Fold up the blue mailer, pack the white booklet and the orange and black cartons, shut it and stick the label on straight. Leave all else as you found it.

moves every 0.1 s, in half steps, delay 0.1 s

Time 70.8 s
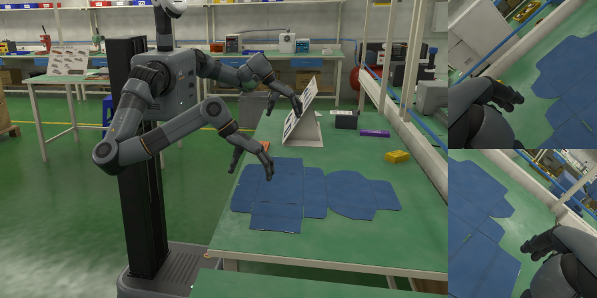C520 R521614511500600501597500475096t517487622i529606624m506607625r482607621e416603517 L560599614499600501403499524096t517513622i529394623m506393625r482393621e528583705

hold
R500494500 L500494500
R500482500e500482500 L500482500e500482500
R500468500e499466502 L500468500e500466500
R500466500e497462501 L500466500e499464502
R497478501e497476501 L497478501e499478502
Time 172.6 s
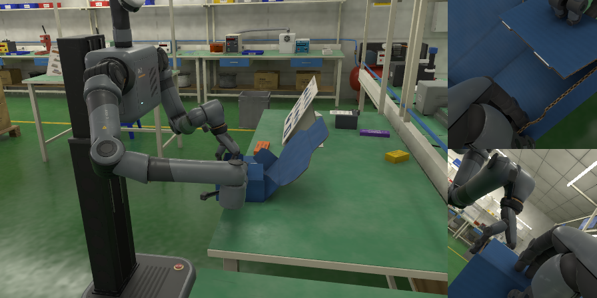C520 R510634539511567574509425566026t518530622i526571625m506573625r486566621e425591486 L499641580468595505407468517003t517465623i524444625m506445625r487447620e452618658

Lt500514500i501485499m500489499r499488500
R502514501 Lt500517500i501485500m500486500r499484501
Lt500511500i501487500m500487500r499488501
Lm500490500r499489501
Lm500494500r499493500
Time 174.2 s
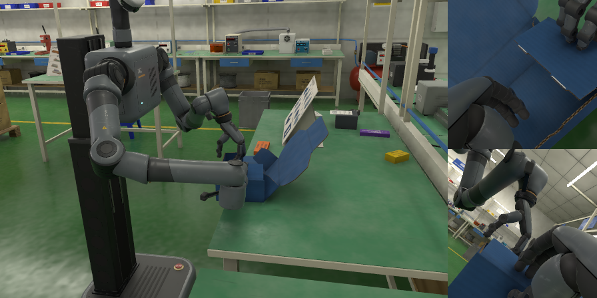C520 R510634539511566574509425566026t518530622i526571625m506573625r486566621e425591486 L504629581468595507408468524044t517483624i526423625m506423624r485423621e462614658

L526484529490534497500
L527486527490536497500
L527488527493536496500
L526488529493536496500
L526486529490536497500
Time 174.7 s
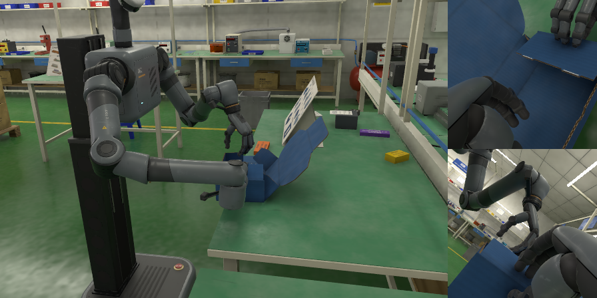C520 R510634539511566574509425566026t518530622i526571625m506573625r486566621e425591486 L511624589474596509423473557044t517483624i526423625m506423624r485423621e464611670

L528488528490534497500
L530490524492534498500
L534494517492536498500
L538498513492536498500
L539502511493534496500
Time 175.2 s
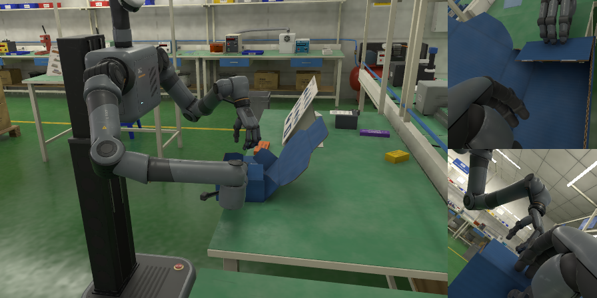C520 R510634539511567574509425566026t518530622i526571625m506573625r486566621e425591486 L519622595479597509446481582044t517483624i526423625m506423624r485423621e468607675

L540502509491534495500
L542502510490536497500
L542502510492536498500
L540502509492534498500
L540502509490534497500
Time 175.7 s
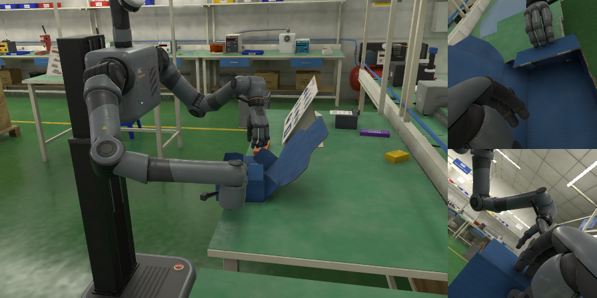C520 R510634539511567574509425566026t518530622i526571625m506573625r486566621e425591486 L529622598484598508473488596044t517483624i526423625m506423624r485423621e473603676

L542502510491536495500
L540502509493536496500
L540502509492536498500
L541502508490536497500
L530502507493526496500
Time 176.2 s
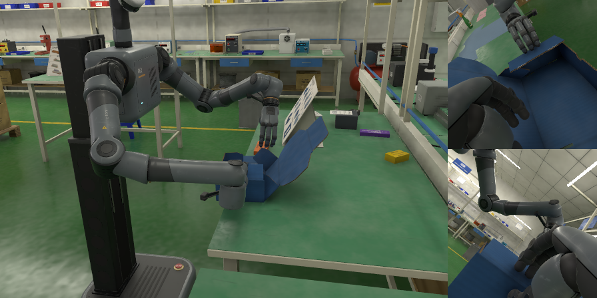C520 R510634539511567574509425566026t518530622i526571625m506573625r486566621e425591486 L541622600488599503510498600044t517483624i526423625m506423624r485423621e483595672

L516502504
hold
hold
hold
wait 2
L502504501
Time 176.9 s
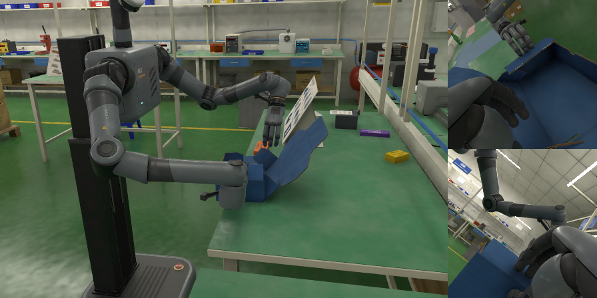C520 R510634539511567574509425566026t518530622i526571625m506573625r486566621e425591486 L543623601490599502518500598044t517483624i526423625m506423624r485423621e485594671

hold
L504504500
R502514501
L503502499
L500506500
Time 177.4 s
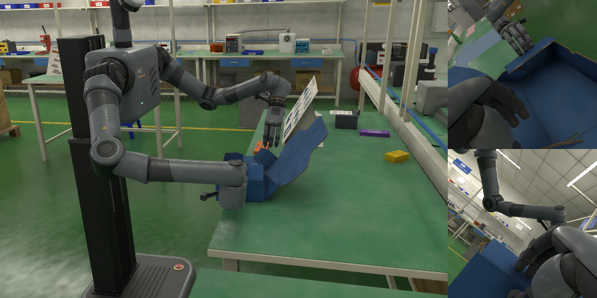C520 R510634539511566574509425566026t518530622i526571625m506573625r486566621e425591486 L544623601490599502518500598044t517483624i526423625m506423624r485423621e485594671

L496522503500498500500
L493538505499496497500
L490546506500494496500
L489546508500494496500
L490546506500496496500
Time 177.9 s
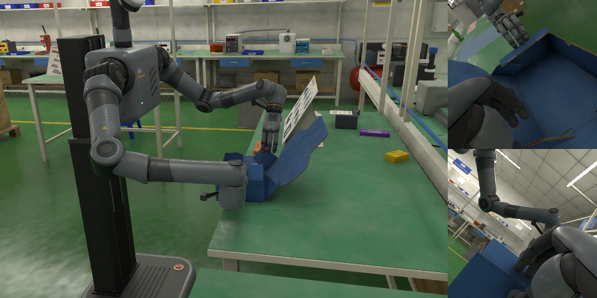C520 R510634539511566574509425566026t518530622i526571625m506573625r486566621e425591486 L541631602492600502514499599044t517483624i526423625m506423624r485423621e481597673

L491542504499496497500
L496526503
hold
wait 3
Lt500497500i500504500m500503500r500503500
Lt500495500i500505500m500505500r500505500
